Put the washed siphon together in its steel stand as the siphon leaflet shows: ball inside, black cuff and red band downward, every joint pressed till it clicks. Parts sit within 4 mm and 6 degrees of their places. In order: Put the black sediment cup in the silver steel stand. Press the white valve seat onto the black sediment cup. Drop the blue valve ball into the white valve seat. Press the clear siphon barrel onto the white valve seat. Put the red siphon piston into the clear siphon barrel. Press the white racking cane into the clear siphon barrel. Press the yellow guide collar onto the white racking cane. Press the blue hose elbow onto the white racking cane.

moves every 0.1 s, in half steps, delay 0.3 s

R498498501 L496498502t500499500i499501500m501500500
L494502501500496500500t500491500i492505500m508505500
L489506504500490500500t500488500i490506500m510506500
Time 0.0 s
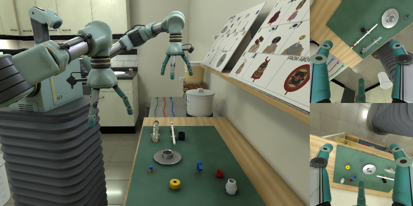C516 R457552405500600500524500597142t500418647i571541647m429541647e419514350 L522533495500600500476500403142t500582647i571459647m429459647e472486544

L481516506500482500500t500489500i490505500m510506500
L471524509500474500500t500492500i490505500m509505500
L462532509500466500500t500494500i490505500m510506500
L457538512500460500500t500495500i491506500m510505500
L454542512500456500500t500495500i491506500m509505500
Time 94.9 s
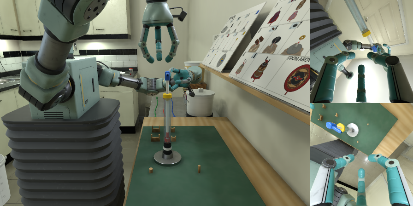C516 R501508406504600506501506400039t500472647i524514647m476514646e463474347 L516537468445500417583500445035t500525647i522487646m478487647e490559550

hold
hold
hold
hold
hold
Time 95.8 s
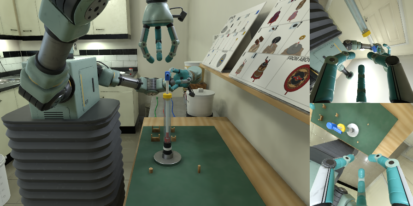C516 R501508406504600506501506400039t500472647i524514647m476514646e463474348 L516537468445500417583500445035t500525647i522487646m478487647e490559550

done
